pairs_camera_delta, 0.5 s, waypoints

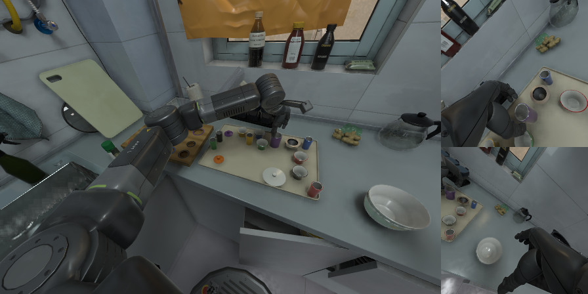R 429 62 200, 8 71 70, 52 -63 58, 96, tips 15 -12 123, 21 106 124, 4 106 125, -13 107 122, -28 104 102. L 231 -70 592, 8 71 70, -66 57 -50, 55, tips 15 -12 125, 24 -82 126, 7 -82 126, -10 -40 66, -22 -38 59. Base. Head 32 37. Camera 1274, -8 -71 -70

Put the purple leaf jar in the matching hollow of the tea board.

R: position x=+0 y=+0 z=+0 rotation rx=+0.0 ry=+0.0 rz=-0.1 | L: position x=+2 y=+23 z=+23 grip=-3 thumb thumb_x=+0 thumb_y=-3 thumb_z=+0 index index_x=+0 index_y=+1 index_z=+0 middle middle_x=+0 middle_y=+2 middle_z=+0 ring ring_x=+0 ring_y=+0 ring_z=+0 little little_x=+0 little_y=+0 little_z=+0 | base forward=+0 left=+0 turn_left=+0.0
